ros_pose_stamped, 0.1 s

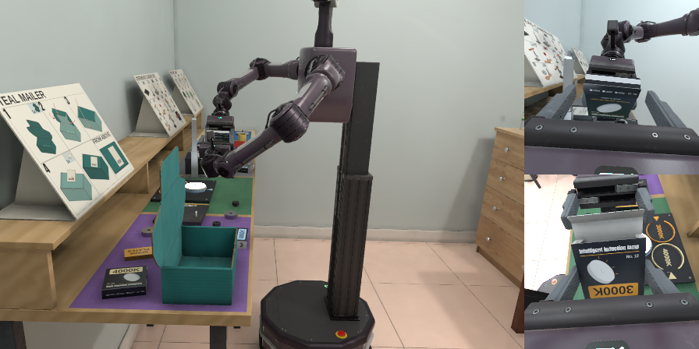R 451 -3 173, 0 74 -67, 100 0 1, 88. L 451 72 201, 0 -96 26, -100 0 1, 102. Base. Camera 311 1614 504, -2 -96 -28, -100 1 3
right_pose: {position: {x: 0.4512, y: -0.0032, z: 0.1731}, orientation: {x: -0.645, y: -0.649, z: -0.287, w: 0.284}}
right_gripper: {position: 0.0881}
left_pose: {position: {x: 0.4515, y: 0.0717, z: 0.2007}, orientation: {x: 0.432, y: -0.426, z: 0.560, w: 0.565}}
left_gripper: {position: 0.1022}
base: {forward: 0.0000, left: 0.0000, turn_left: 0.000}

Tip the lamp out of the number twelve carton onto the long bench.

right_pose: {position: {x: 0.4451, y: 0.0023, z: 0.1705}, orientation: {x: -0.616, y: -0.680, z: -0.295, w: 0.265}}
right_gripper: {position: 0.0839}
left_pose: {position: {x: 0.4494, y: 0.0955, z: 0.1979}, orientation: {x: 0.461, y: -0.469, z: 0.534, w: 0.531}}
base: {forward: 0.0002, left: 0.0000, turn_left: 0.000}
